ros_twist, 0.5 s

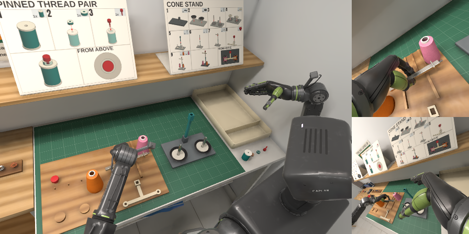R 358 -284 1183, 16 89 -42, 98 -18 0, 96, tips 15 -12 123, 21 106 124, 4 106 125, -13 107 122, -28 104 102. L 528 203 870, -2 -11 -99, -99 11 1, 6, tips 15 -35 124, 23 -56 126, 6 -57 126, -10 -41 57, -22 -42 51. Base. Camera 43 415 1681, 53 -48 -70, -56 -81 14

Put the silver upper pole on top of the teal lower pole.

right_twist: {linear: {x: 0.000, y: 0.000, z: 0.000}, angular: {x: 0.00, y: 0.00, z: 0.00}}
right_gripper: {position: 0.096}
right_thumb: {thumb_x: 0.000, thumb_y: 0.000, thumb_z: 0.000}
right_index: {index_x: 0.000, index_y: 0.000, index_z: 0.000}
right_middle: {middle_x: 0.000, middle_y: 0.000, middle_z: 0.000}
right_ring: {ring_x: 0.000, ring_y: 0.000, ring_z: 0.000}
right_little: {little_x: 0.000, little_y: 0.000, little_z: 0.000}
left_twist: {linear: {x: -0.005, y: -0.131, z: 0.144}, angular: {x: -0.67, y: 0.10, z: 0.00}}
left_gripper: {position: 0.000}
left_thumb: {thumb_x: 0.000, thumb_y: 0.000, thumb_z: 0.000}
left_index: {index_x: 0.000, index_y: 0.000, index_z: 0.000}
left_middle: {middle_x: 0.000, middle_y: 0.000, middle_z: 0.000}
left_ring: {ring_x: 0.001, ring_y: -0.003, ring_z: -0.002}
left_little: {little_x: 0.000, little_y: 0.000, little_z: 0.000}
cmd_vel: {linear: {x: 0.000, y: 0.000}, angular: {z: 0.000}}
